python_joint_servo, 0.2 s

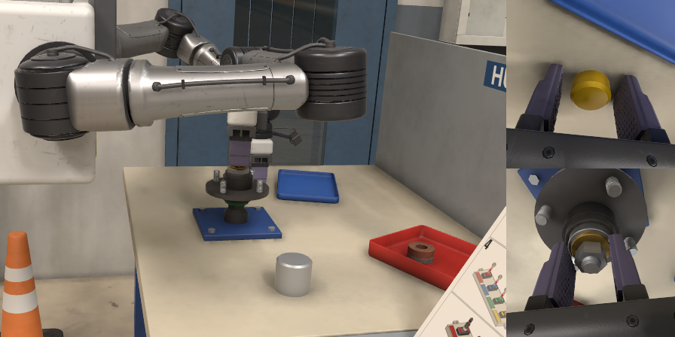R joints 96 14 -93 119 95 -86 -64, 357 26 142, -1 0 -100, 20 98 0, 34. L joints 101 55 -124 113 86 -65 57, 459 296 14, 0 0 -100, -1 -100 0, 50. Torso joints 292. Base. Camera 89 -1163 471, 23 93 -28, 97 -23 6
right.servo_j([1.676, 0.248, -1.628, 2.078, 1.651, -1.494, -1.119])
right.gripper.move(0.034)
left.servo_j([1.758, 0.963, -2.157, 1.977, 1.500, -1.132, 0.992])
left.gripper.move(0.050)
torso.move(0.292)
base.move(0.000, 0.000, 0.000)

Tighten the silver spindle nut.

right.servo_j([1.664, 0.249, -1.619, 2.082, 1.639, -1.503, -1.626])
left.servo_j([1.755, 0.962, -2.158, 1.976, 1.498, -1.129, 0.992])
torso.move(0.293)
